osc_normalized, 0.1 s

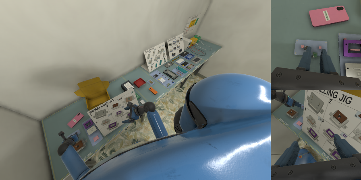R 357 -89 1067, 39 62 -68, 85 -53 0, 94. L 483 365 862, 61 9 -79, 10 -99 -4, 26. Base. Camera 95 -35 1732, 53 -28 -80, -47 -88 0

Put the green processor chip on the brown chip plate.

[0.000, 0.000, 0.000, 0.000, 0.000, 0.000, -1.00, 0.003, 0.001, -0.017, 0.003, -0.017, 0.049, 0.44, 0.000, 0.000, 0.000]
